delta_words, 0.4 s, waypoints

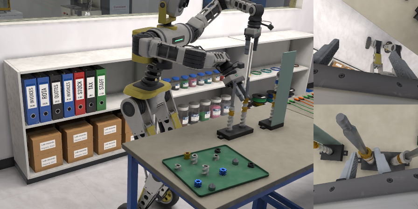R 436 567 1616, 51 74 -43, -65 0 -76, 36. L 522 409 1929, 0 100 0, -56 0 -83, 110. Base. Camera 741, 2 36 93, 100 -4 0

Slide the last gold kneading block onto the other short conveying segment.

R left 68 up 12 near 6 tipaway 0 L right 0 B500500500
